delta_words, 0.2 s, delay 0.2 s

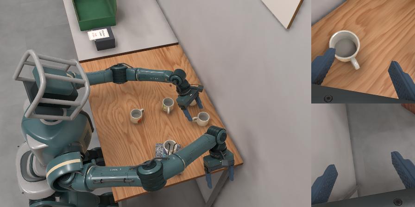R 324 1166 501, 19 83 -52, -94 -1 -35, 86. L 260 1222 873, 48 80 -36, -60 0 -80, 85. Base. Camera 1317, 4 80 60, 100 -6 0

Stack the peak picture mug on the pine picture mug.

R right 0 L right 32 down 11 away 19 tipnear 1 ccw 7 tipright 2
